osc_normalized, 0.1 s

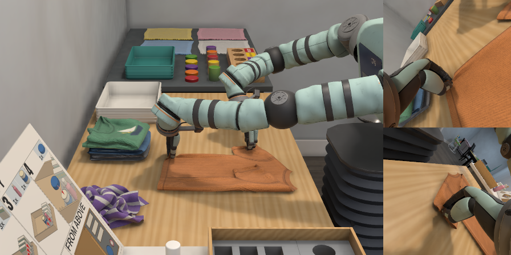R 424 -68 13, -1 3 -100, -31 95 3, 0, tips 12 39 100, 15 49 104, 4 47 103. L 647 -5 11, 0 0 -100, -10 99 0, 0, tips 13 -38 101, 15 -49 103, 4 -48 103. Base. Camera 591 1300 662, 0 -92 -40, -100 0 0

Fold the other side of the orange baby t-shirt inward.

[-0.005, 0.009, 0.002, 0.000, 0.000, 0.000, 1.00, -0.001, 0.013, -0.012, -0.004, -0.006, -0.006, -0.002, -0.011, -0.004, -0.005, 0.007, -0.001, 0.000, 0.000, 0.000, 1.00, 0.002, -0.002, -0.006, 0.000, 0.006, -0.005, 0.000, 0.000, 0.000, 0.000, 0.000, 0.000]
